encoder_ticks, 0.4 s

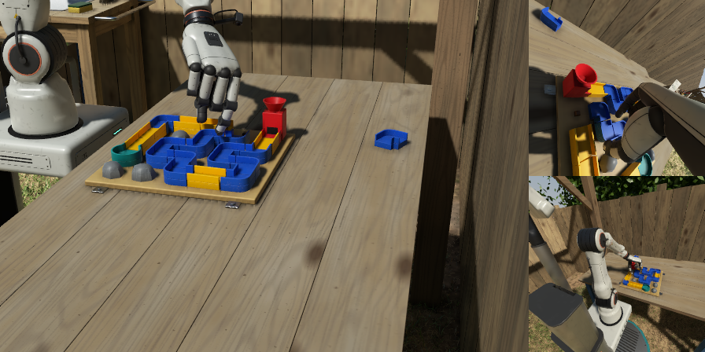R joints -12 -4 130 -66 61 66, 493 -41 68, -15 -17 -97, 73 -69 1, 38, tips 21 26 177, 21 108 178, 9 62 95, -14 60 82, -31 58 74. Torso joints 388. Base. Camera 971 -1284 545, -26 87 -42, 96 28 -1
1907,1999,3530,1293,2746,2797,38,21,26,177,21,108,178,9,62,95,-14,60,82,-31,58,74,388,0,0,2048

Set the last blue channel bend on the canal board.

1910,2075,3336,1354,2818,2758,40,21,25,177,21,109,178,9,62,104,-14,55,91,-30,56,83,388,0,0,2048
